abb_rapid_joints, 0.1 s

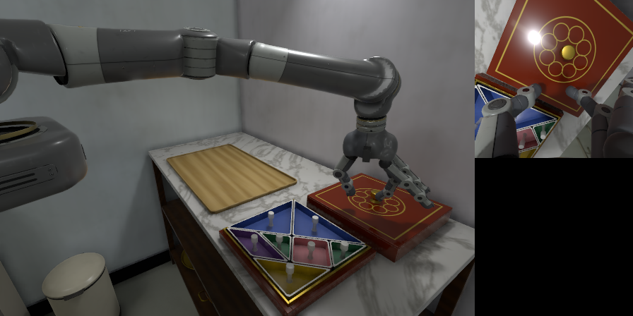R joints -3 88 -76 67 64 86 -14, 697 -353 909, 14 -4 -99, 24 -97 7, 44, tips 0 -35 176, 30 122 159, 0 33 178, -30 125 157. Torso joints 868. Camera 86 -511 1241, 64 67 -38, 70 -71 -5
MoveAbsJ [-3.2,88.0,-76.4,67.2,63.9,86.5,-13.8], vmax, fine, tool0;
g_MoveTo 44.4;
Set_thumb [0.0,-35.0,176.0];
Set_index [30.3,122.1,159.3];
Set_middle [0.0,32.7,178.3];
Set_ring [-30.3,124.6,156.9];
Set_torso [867.6];

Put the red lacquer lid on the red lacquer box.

MoveAbsJ [1.5,89.4,-76.6,55.4,64.5,85.4,-7.1], vmax, fine, tool0;
g_MoveTo 44.7;
Set_thumb [0.0,-35.6,176.0];
Set_index [30.3,124.9,156.7];
Set_middle [0.0,32.9,178.2];
Set_ring [-30.3,124.7,156.8];
